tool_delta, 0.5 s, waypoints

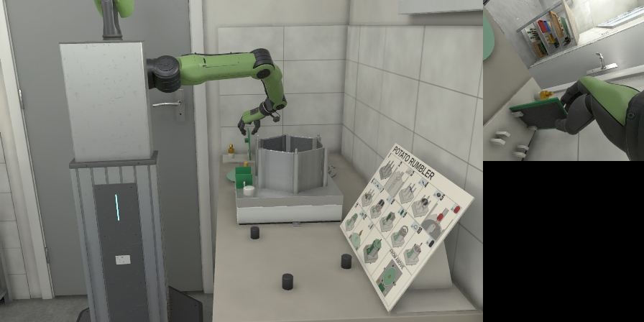R 25 468 1945, -10 83 54, -99 -10 -3, 22, tips 15 28 124, 24 65 125, 6 65 125, -10 40 66. Base. Camera 1360, -1 30 95, 100 2 0

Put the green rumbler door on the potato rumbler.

R500500500501500500483t500509501i500490501m500491500r500500499 B500500500
